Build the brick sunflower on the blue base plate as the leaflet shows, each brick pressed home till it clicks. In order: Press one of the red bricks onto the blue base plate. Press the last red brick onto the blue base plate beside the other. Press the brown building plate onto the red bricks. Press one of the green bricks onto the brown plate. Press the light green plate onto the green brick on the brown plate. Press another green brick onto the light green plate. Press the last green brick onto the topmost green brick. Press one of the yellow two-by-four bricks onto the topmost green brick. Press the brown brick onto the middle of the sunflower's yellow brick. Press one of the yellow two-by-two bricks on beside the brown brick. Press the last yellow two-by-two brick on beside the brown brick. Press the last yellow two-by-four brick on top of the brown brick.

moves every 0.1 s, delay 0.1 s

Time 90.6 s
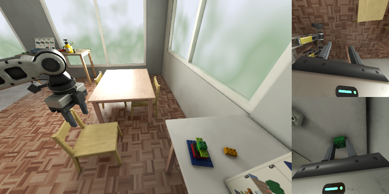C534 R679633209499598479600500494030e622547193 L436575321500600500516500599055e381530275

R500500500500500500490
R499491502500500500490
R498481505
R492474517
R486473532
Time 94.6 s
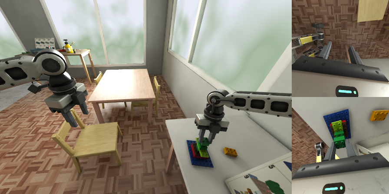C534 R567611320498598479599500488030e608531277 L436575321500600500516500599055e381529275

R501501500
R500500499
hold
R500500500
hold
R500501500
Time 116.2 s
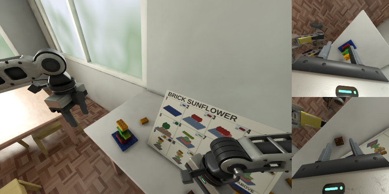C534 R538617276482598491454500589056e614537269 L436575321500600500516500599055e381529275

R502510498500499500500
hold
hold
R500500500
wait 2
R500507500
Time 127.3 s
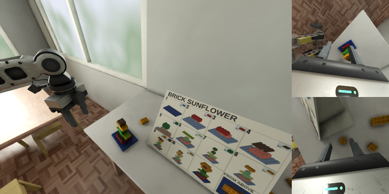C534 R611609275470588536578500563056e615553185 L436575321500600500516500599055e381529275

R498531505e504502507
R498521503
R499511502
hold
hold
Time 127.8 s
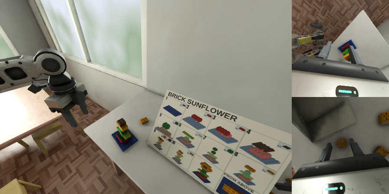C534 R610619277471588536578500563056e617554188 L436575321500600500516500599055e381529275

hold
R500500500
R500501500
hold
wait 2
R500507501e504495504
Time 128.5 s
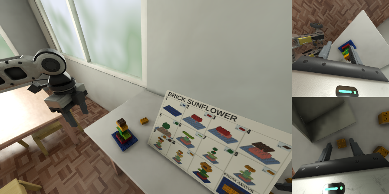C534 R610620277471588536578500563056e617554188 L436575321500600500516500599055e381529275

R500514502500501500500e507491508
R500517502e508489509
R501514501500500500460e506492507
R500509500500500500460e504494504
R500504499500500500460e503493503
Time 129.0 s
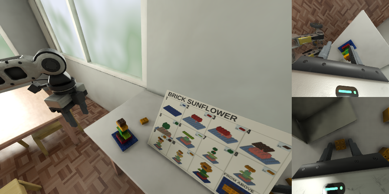C534 R610626278471588537578500562031e620549192 L436575321500600500516500599055e381529275

R500502500500500500490e503493503
R500500499500500500490e503492503
R501492498500500500490e501491498
R501480497e498491493
R502465495e493494485
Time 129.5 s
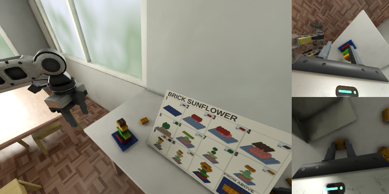C534 R610624277471588537578500562030e621546192 L436575321500600500516500599055e381529275

R502454493e489497480
R502448492e488500480
R501447491e489500483
R500447491e491501487
R499446492e494500491
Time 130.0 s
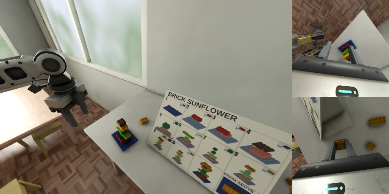C534 R611598273471588537578500562030e616544183 L436575321500600500516500599055e381530275

R499446492500499501500e497500495
R499446492
R497446492
R493447494e506499508
R485450498500499500500e510500514
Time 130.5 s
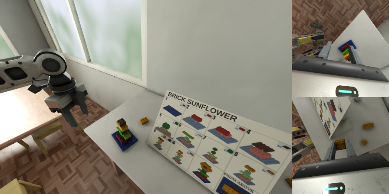C534 R610569269471588537578500563030e615543180 L436575321500600500516500599055e381529275

R476454504
R465465511
R456476516
R452488520
R451497522
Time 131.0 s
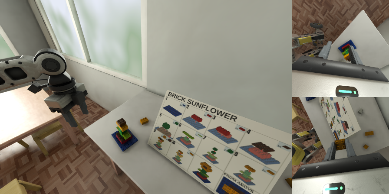C534 R593550273471588537578499563030e622540191 L436575321500600500516500599055e381529275

R451502523500499501500
R451502524
R450502524
R450503523
R451503523500500500500
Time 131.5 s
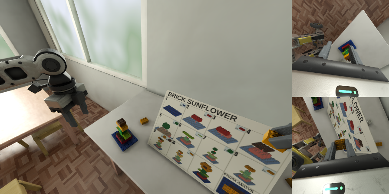C534 R564551287470588536577500564030e630531223 L436575321500600500516500599055e381529275

R451502523e493485569
R451503523e485482566
R451503523
R452504524
R452506524
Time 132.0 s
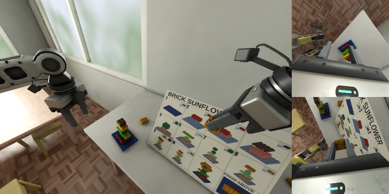C534 R537553299470589536577500564030e620523259 L436575321500600500516500599055e381529275

R452508524
R453511524501499500500
R454514524
R455515525e460499535
R455518525e458501531
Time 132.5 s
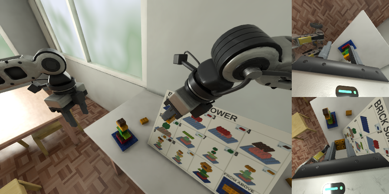C534 R512559312470588536576500565030e599521283 L436575321500600500516500599055e381529275

R456520525e459505527
R458522525e460509523
R459523525e461510519
R460525524
R462526523
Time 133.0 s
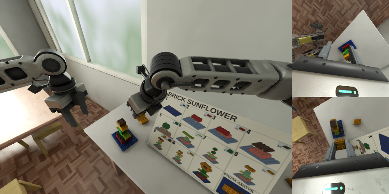C534 R488571324470588536576500565030e576525295 L436575321500600500516500599055e381529275

R467529521
R474529517
R486518511
R497507505500500500500
hold
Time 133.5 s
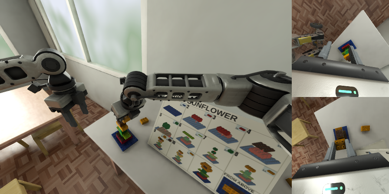C534 R476582331470588536576500565030e564532298 L436575321500600500516500599055e381529275

hold
hold
hold
R496510503
R491520505
R492520504
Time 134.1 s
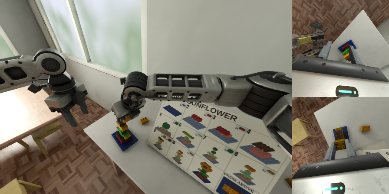C534 R476583332470588536576500565030e563532298 L436575321500600500516500599055e381529275

R496513502
R499508501
R500505500
R500503500
hold
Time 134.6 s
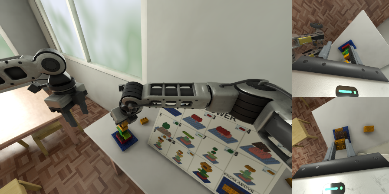C534 R474590333470588536576500565030e561536299 L436575321500600500516500599055e381529275

hold
hold
R501503499
R502507498500499500500
R501511499
R500513501
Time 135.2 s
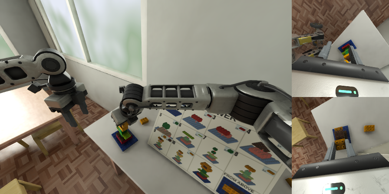C534 R474593332469588535576500565030e561538299 L436575321500600500516500599055e381529275

R499511502
R499509501
R499508500
R500508500
R500507501
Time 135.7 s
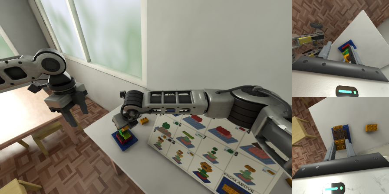C534 R474597333469588536576500565030e561540299 L436575321500600500516500599055e381529275

hold
R500505500
R500503500
R500502500
hold
hold
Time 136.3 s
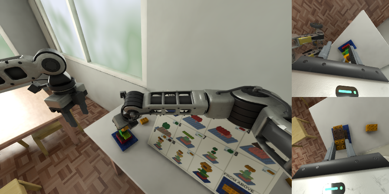C534 R474597333469588536576500565030e561540299 L436575321500600500516500599055e381529275

R500502500500500500526
hold
hold
hold
R500498500
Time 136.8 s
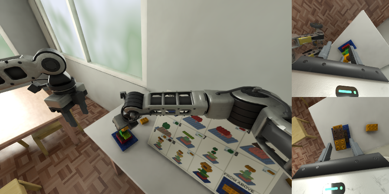C534 R474598333469588536576500565056e561541298 L436575321500600500516500599055e381529275

R500497500
R501491500
R501481500
R507470498
R516462495499501500500
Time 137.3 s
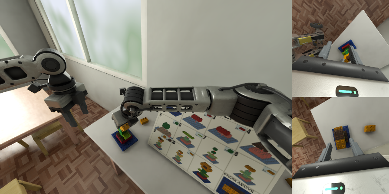C534 R475590332469588536576500565056e563537298 L436575321500600500516500599055e381529275

R526459493499502500500
R534462491500503499500e531476493
R539466490500504499500e534477490
R542469489499506500500
R544472488499506500500
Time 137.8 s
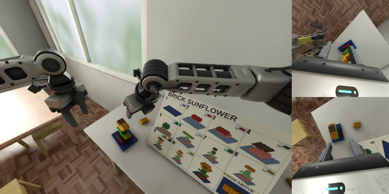C534 R491572328471588537579500561056e576527296 L436575321500600500516500599055e381529275

R545473488499506499500
R546475488499507499500
R547477488499507499500
R548479487499506499500
R550482487498506499500
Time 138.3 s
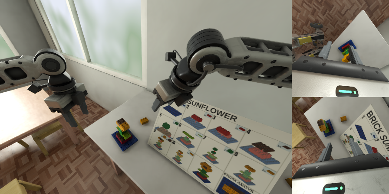C534 R516558321477589539586500551056e596521285 L436575321500600500516500599055e381529275

R551485487498507500500
R551488486499507500500e535499462
R551492486499507499500
R552495486499506499500
R552497487499506499500
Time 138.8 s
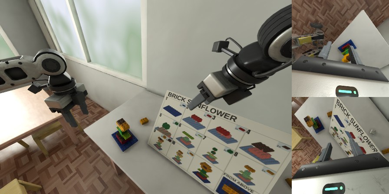C534 R546551313482590541592500540056e619522261 L436575321500600500516500599055e381530275

R552499486499507500500
R552499486499507500500
R552499486499506499500
R552499486499506499500
R552499486499507500500
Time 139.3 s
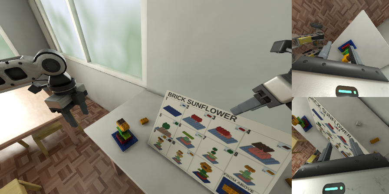C534 R571550306487590541595500530056e627527241 L436575321500600500516500599055e381530275

R552499486499507500500
R552499486499506499500
R552499486499506499500
R553499486499507499500
R553500486499507500500e497508473
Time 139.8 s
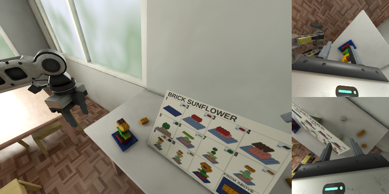C534 R600550299492591541598500518056e629532219 L436575321500600500516500599055e381530275

R552500486499506500500e497508478
R551503486499506499500e496508481
R550509486499507499500e496506482 Le500501501
R547519487499507500500e495506482
R542529489500506500500
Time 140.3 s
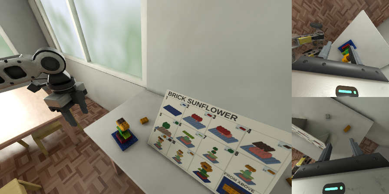C534 R630553290497592540600501505056e627536205 L436575321500600500516500599055e381530275

R533539491499506499500
R523545493499507499500
R515550496499507500500
R510552497499507500500e495503489
R506553498500507500500e497503493
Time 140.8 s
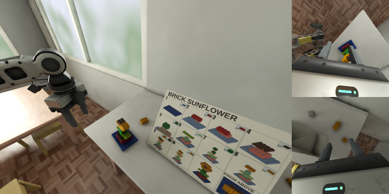C534 R642579287502593538600500493056e624538197 L436575321500600500516500599055e381530275

R504552499500506500500e499500498
R504553499499505500500e501500503
R504552499500504499500
R503550499500503500500
R502545499500502500500
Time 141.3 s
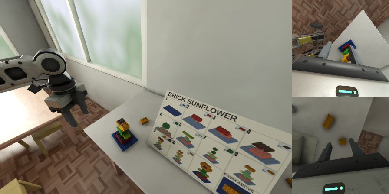C534 R644607287506593537599500484056e625537198 L436575321500600500516500599055e381530275

R501532499
R500514499
R500502500500501500500
hold
hold
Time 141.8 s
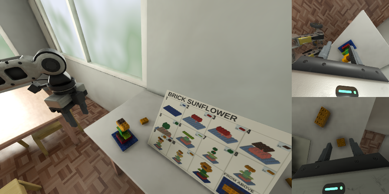C534 R645615286506593537598500483056e626537201 L436575321500600500516500599055e381530275

R500508500
R500515500
R500513500
hold
R500501500
